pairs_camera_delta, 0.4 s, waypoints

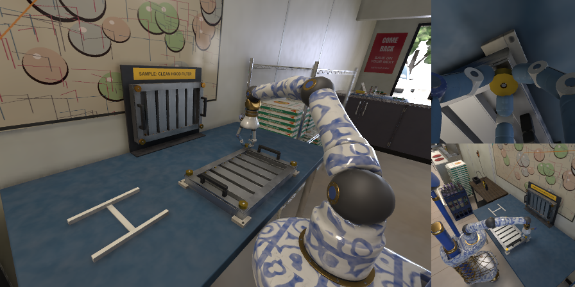R 160 3 994, -6 92 39, 99 10 -9, 22, tips 0 -18 145, 17 9 145, -16 11 145. Base. Camera 1301, 7 -92 -39

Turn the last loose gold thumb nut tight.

position x=-2 y=+0 z=-1 rotation rx=-2.1 ry=+29.4 rz=+12.4 grip=+1 thumb thumb_x=+0 thumb_y=-1 thumb_z=+0 index index_x=+1 index_y=+1 index_z=+0 middle middle_x=-1 middle_y=+1 middle_z=+0 | base forward=+0 left=+0 turn_left=+0.0
